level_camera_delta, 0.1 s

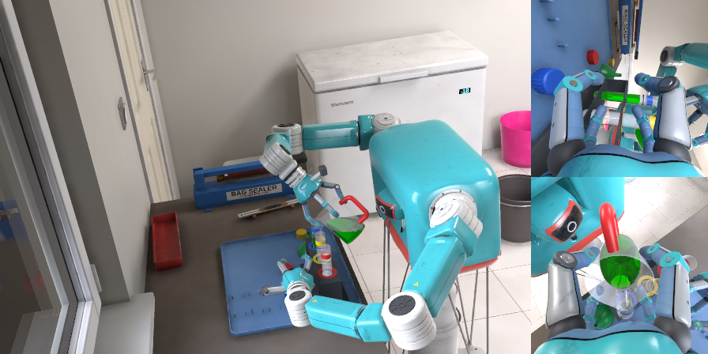R 82 910 1478, 65 71 -26, -75 57 -33, 73, tips 0 -42 123, 43 0 123, 0 44 123, -45 0 123. L -35 1031 1401, -5 17 98, -71 -70 9, 59, tips 0 36 124, 37 0 123, 0 -37 123, -37 0 123. Base. Camera 1134, -5 47 88, 99 11 0

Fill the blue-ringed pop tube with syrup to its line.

R500499500500500500485t500521495i470500492m500470492r530500492 L500500500500500500499t500500500i500500500m500500500r500500500 B500500500
